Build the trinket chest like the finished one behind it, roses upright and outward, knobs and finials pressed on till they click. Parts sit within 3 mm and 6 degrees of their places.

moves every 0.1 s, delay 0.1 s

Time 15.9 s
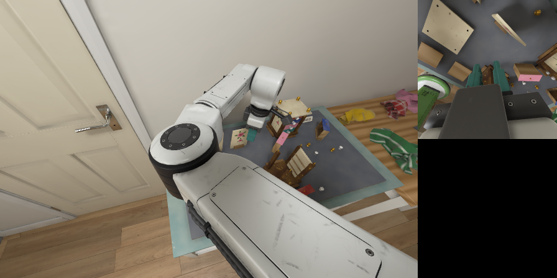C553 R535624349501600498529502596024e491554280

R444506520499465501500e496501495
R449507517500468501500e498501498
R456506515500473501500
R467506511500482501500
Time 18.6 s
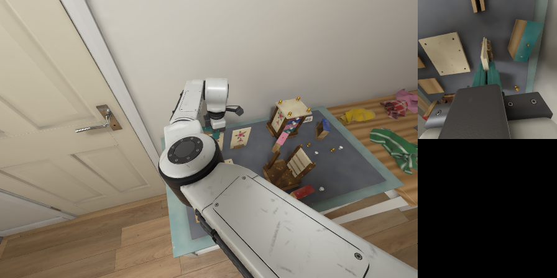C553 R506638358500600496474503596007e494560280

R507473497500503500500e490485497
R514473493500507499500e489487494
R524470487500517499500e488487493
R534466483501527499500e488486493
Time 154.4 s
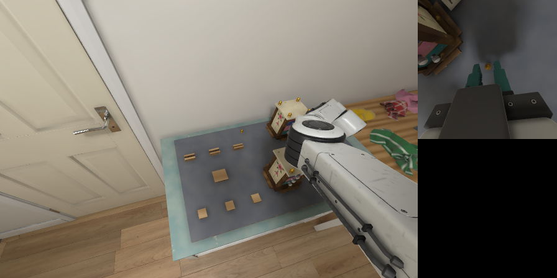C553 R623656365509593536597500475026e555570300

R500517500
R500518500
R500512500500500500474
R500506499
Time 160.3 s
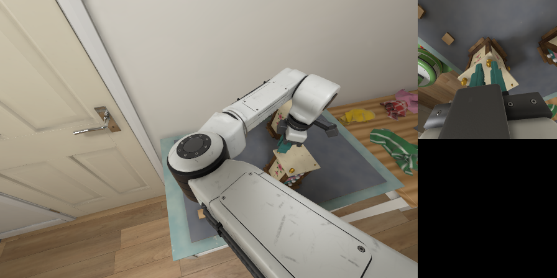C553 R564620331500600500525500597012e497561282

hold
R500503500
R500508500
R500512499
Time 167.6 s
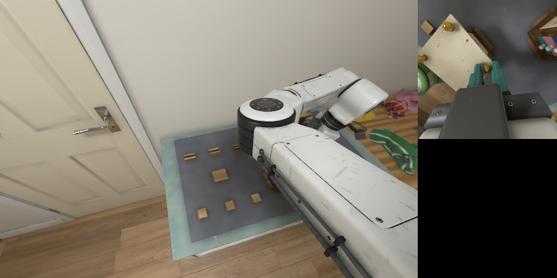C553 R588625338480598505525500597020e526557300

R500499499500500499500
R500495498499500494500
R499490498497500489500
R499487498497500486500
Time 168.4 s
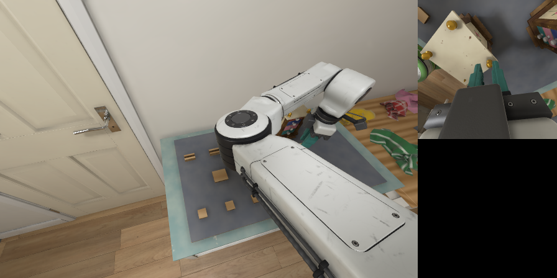C553 R588620337500600500525500597020e516560295

hold
hold
hold
hold
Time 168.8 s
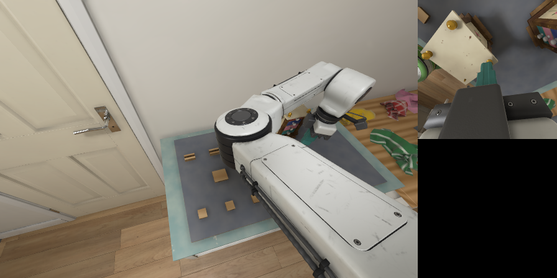C553 R588620337500600500525500597000e516559296

R500501500
R500505500
R500510499
R500513499
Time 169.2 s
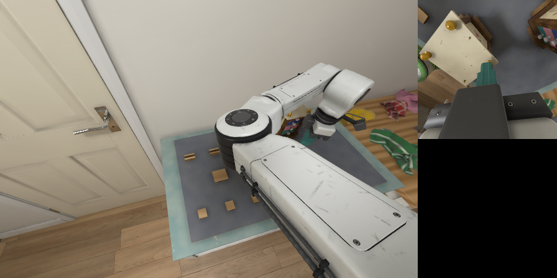C553 R588621337500600500525500597000e516559296

R500515500
R500516500
R500516499
hold
hold
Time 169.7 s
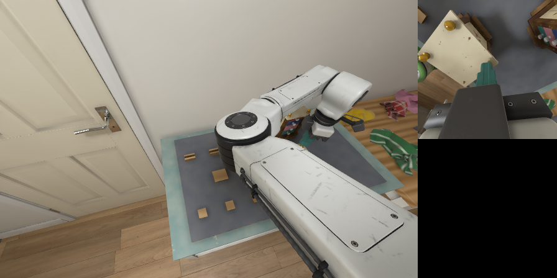C553 R588622338501600501525499597000e516560295

R500504499
R499493500499500501526
R497485504499500500500e498490503
R493482509500501500500e496487503
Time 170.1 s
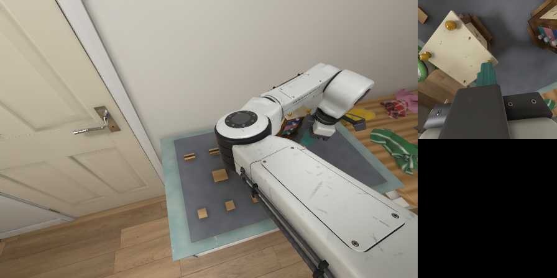C553 R587619338500600500525500597000e516558296

R483494518502506501500e493490500
R475508527505513502500e491495497
R469519535507520503500e491498496
R466526539508525504500e493501496
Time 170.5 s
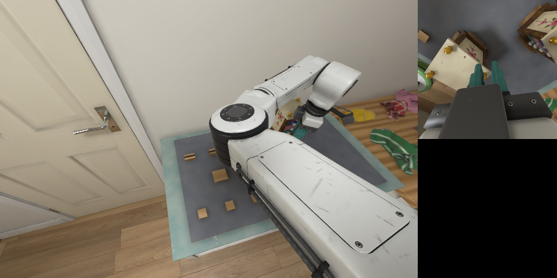C553 R579619346498600505538496592023e514556296

R465530540508526505500e495503496
R465531539508526506500e498504497
R465533538509526507500e499505497
R466534538509525507500
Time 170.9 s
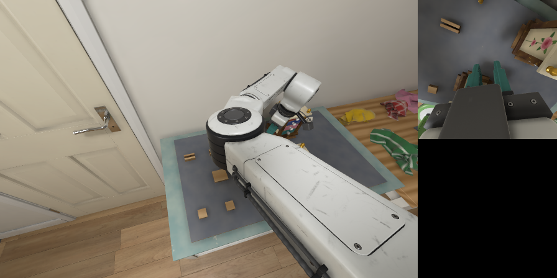C553 R564632363495598517570491571026e512557294

R467535538508525508500
R468535537507524509500
R471532533507522509500
R476529528506518508500
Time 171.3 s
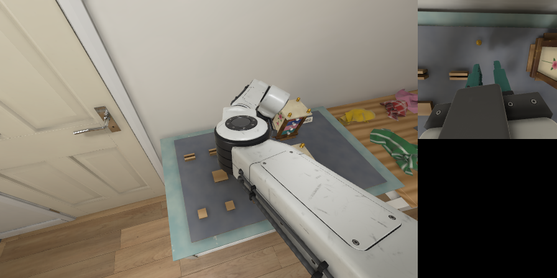C553 R550647379492595530591495541026e515562294

R483523520504512505500
R490517513502506503500
R495508507
R499503502501500500500
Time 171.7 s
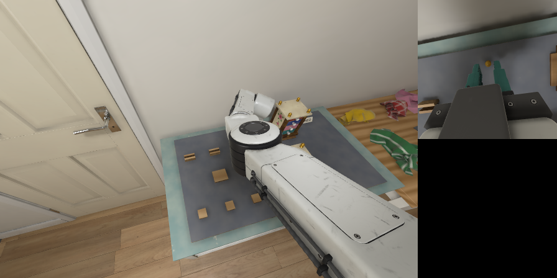C553 R543656387490593535597500526026e524567295

hold
hold
R501508501
R500516502
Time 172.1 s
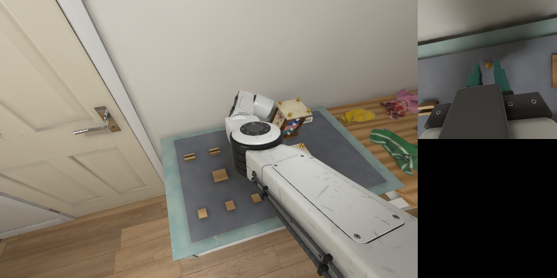C553 R543657387490593536596500526026e523567295

R501518502
R501512501500500500474
R501507500
hold
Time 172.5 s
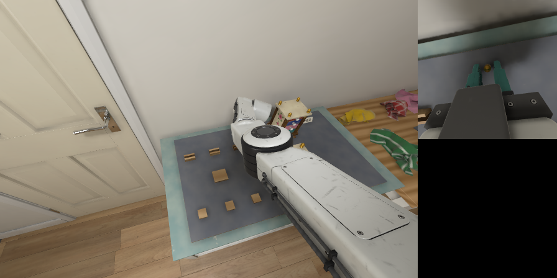C553 R543663388491593536597500526026e530570296

hold
hold
hold
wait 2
R500490499500502500500
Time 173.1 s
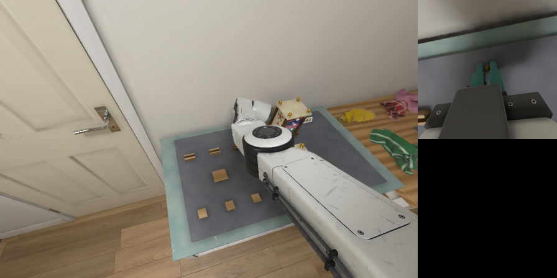C553 R543664388490593536596500526012e531571296

R500479499499505501500e481488500
R502470496496512502500e477482500
R508465489494521502500e472483498
R515459480492529502500e468481495
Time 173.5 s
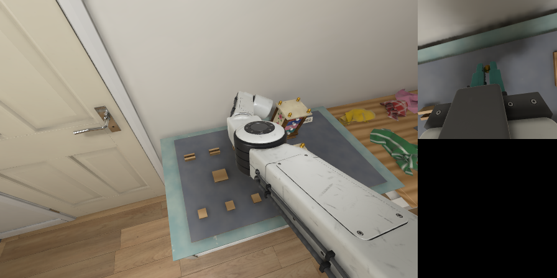C553 R544656387492593535598502517012e524566296

R522457472491535502500e469480494
R528459465492537502500e472481494
R531462460493537500500e475484493
R532466458494536499500e479486493
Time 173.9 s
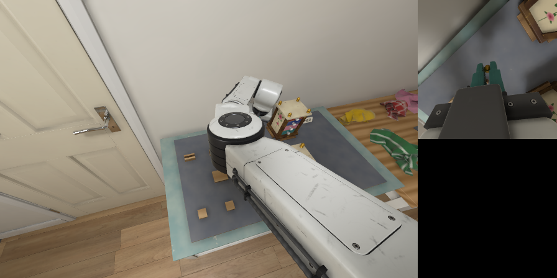C553 R552639376503597525595505470012e511558293

R533469456495535498500e483487494
R535472455496535498500
R535474454497534497500
R536477453498534496500
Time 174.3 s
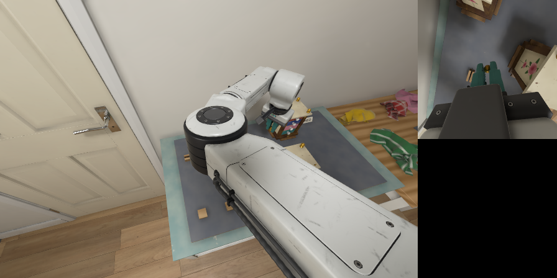C553 R566625358515598514568500426012e502552290

R535480451499533495500e494499496
R536484450499533493500e496500497
R536488450500533492500
R534495453502533492500
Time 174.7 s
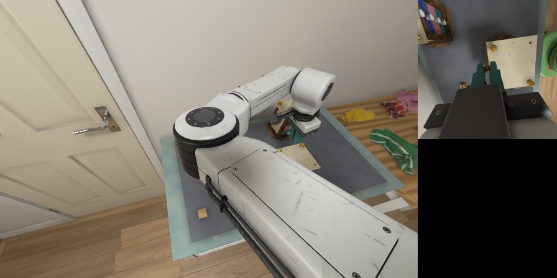C553 R583616335527596501519496402012e499552288

R529502457502531492500
R520509470502524493500
R510514483502516495500e501513495
R504510492501508497500e500506497
